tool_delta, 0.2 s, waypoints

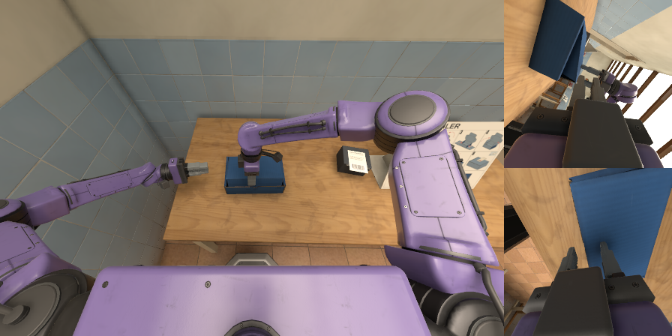R -2 570 324, 0 100 -9, -3 9 100, 45. L -186 560 359, 98 9 20, 3 -95 31, 15. Base. Head 0 57. Camera 700, 0 84 54, 100 0 0

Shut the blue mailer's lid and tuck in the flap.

R500498516500500500501 L500500500500500500499
